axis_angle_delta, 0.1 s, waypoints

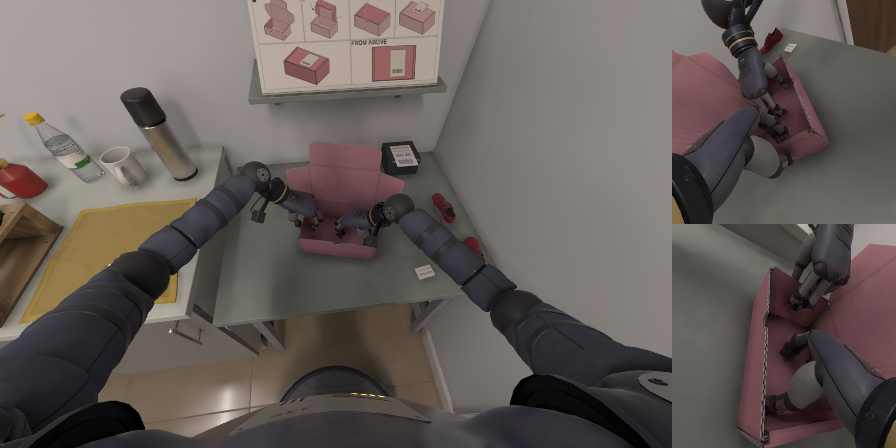R 538 -75 16, -1 1 -100, 56 83 1, 65, tips 14 2 124, 23 83 125, 6 82 124, -10 41 65, -21 39 58. L 564 61 55, 4 -1 -100, 7 100 -1, 14, tips 15 -32 123, 22 -60 124, 6 -62 124, -10 -43 56, -22 -42 51. Base. Head -3 54. Camera 119 -3 672, 59 -3 -81, -5 -100 0

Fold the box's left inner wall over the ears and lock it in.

right position: -0.4 -0.2 -2.1; rotation: -0.35 0.90 0.25 0.9; gripper: 6.2; thumb: 0.1 0.6 0.0; index: 0.1 0.2 0.1; middle: 0.0 0.3 0.1; ring: 0.0 0.0 0.0; little: 0.0 0.0 0.0
left position: 0.1 0.1 0.0; rotation: 0.38 0.85 -0.37 1.4; gripper: 0.0; thumb: 0.5 -3.2 -1.4; index: -0.1 1.0 -0.3; middle: -0.1 1.3 -0.6; ring: 0.1 0.0 0.0; little: 0.1 0.1 0.1
base: 0.0 0.0 0.1
head: -1.1 0.5
